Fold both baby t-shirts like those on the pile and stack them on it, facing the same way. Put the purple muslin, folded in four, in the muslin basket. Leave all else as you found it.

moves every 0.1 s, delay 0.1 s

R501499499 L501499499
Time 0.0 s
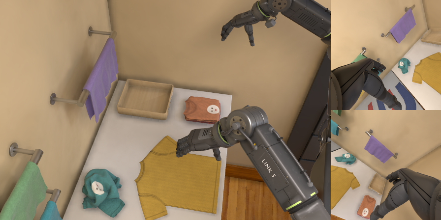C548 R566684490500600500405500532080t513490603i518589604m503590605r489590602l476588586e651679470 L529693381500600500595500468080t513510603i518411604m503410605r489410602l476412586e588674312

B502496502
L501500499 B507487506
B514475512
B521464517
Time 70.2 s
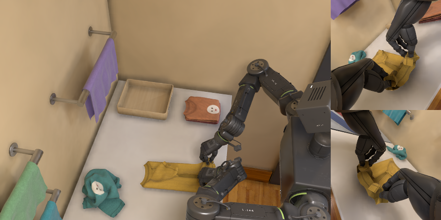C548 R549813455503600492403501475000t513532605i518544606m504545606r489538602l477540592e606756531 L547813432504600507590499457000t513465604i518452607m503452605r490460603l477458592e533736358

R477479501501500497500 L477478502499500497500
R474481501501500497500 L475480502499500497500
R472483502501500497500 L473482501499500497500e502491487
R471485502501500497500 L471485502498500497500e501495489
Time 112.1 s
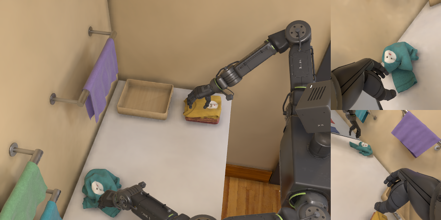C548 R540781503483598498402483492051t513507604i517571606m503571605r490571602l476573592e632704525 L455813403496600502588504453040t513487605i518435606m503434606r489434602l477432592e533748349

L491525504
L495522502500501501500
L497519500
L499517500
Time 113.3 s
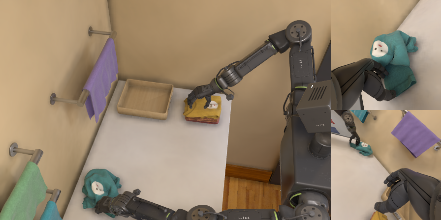C548 R540781503483598498402483492051t513507604i517571606m503571605r490571602l476573592e632704525 L451828405496600502588504452040t513487604i518435606m503434606r489434602l477432592e535761361

Lt500499500
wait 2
Lt500495500i500506500m500506500r500505500l500505500
hold
Li500506500m500506499r500505500l500505500
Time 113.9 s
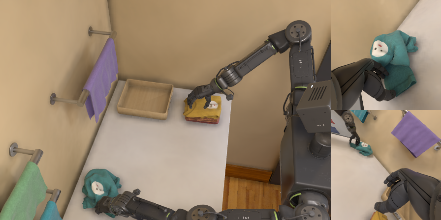C548 R540781503483598498402483492051t513507604i517571606m503571605r490571602l476573592e632704525 L451828405496600502588504452035t512486604i518439606m503438606r489437602l477436592e535761361

Lt500495500i500506500m500506500r500505500l500505500
Li500506500m500506500r500505500l500505500
Lt500495500i500506500m500505500r500505500l500505500
Lt500494500i500506500m500506500r500505500l500505500
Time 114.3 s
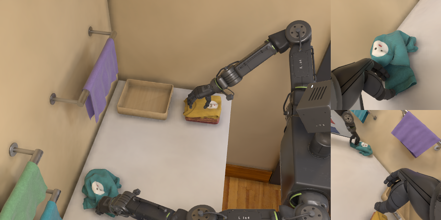C548 R540781503483598498402483492051t513507604i517571606m503571605r490571602l476573592e632704525 L451828405496600502588504452027t512485605i518446606m503445606r489443602l477442592e535761361

Li500507500m500506500r500505500l500505500
Lt500494500i500507500m500506500r500505500l500505500
Lt501493500i500507500m500506500r500505500l500505500
Lt501493500i500508499m500506500r500505500l500505500
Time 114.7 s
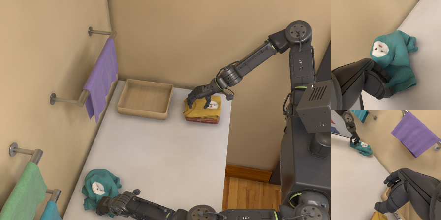C548 R540781503483598498402483492051t513507604i517571606m503571605r490571602l476573592e632704525 L451828405496600502588504452015t512481605i518453606m503452606r489450602l476448592e535761361

Lt501492499i500508498m500506499r500505500l501505500
Lt500492500i500507498m500506500r500505500l501506500
Lt500492500m500506500r500505500l500505500
Lt501497500i499501500m500501500r500506500l500506500
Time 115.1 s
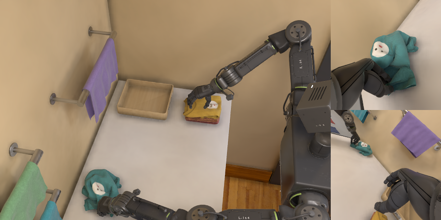C548 R540781503483598498402483492051t513507604i517571606m503571605r490571602l476573592e632704525 L451828405496600502588504452004t512476605i518459605m503460606r489456602l477455592e535761361

Lt502482494i498509496m501505497r500506500l500505500
Lt504470487i497515492m501509495
Lt505463482i497519490m501511494
hold
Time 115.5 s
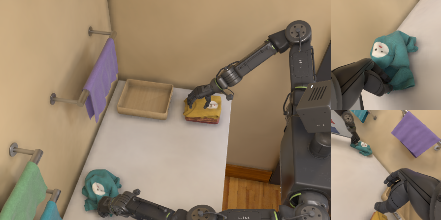C548 R540781503483598498402483492051t513507604i517571606m503571605r490571602l476573592e632704525 L451828405496600502588504452000t512473605i518461605m505460606r489461602l477460592e535761361

hold
hold
hold
Lt505464482
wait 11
L503495499500500501500
L504487498501500502500
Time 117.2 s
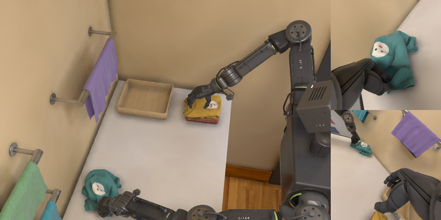C548 R540781503483598498402483492051t513507604i517571606m503571605r490571602l476573592e632704525 L451828405496600502588505452000t512472605i518461605m504460606r489462602l477460592e535761360

L506479498e495476477
L507473497502500503500e494471478
L508470498502499503500
L509470498502499503500
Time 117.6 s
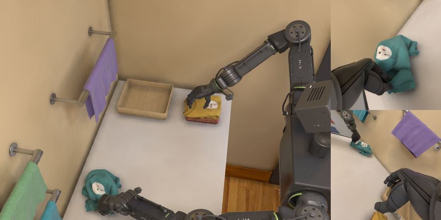C548 R540781503483598498402483492051t513507604i517571606m503571605r490571602l476573592e632704525 L452821405493600503587508452000t512472605i518460605m504460606r489462602l477460592e533751352

L510469499502500503500
L510468499503500503500
L511466499503501503500
L512465500503501504500
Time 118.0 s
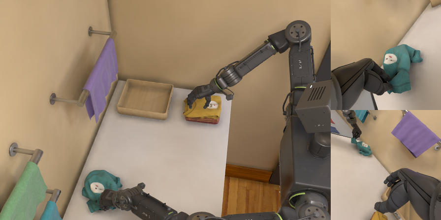C548 R540781503483598498402483492051t513507604i517571606m503571605r490571602l476573592e632704525 L454810405488599506587513453000t512472605i518460605m504460606r489462602l477460592e534742345

L514464501504501505500
L515463502504501506500e506475481
L516462503504502507500
L517462505504502507500
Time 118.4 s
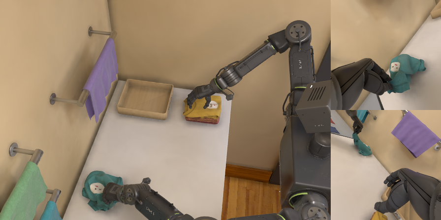C548 R540781503483598498402483492051t513507604i517571606m503571605r490571602l476573592e632704525 L458797406482598510586521453000t512472605i518460605m504460606r489462602l477460592e536733338

L519462506505502507500
L520462507505502507500
L520462508505502507500
L520461509505502507500m501512493
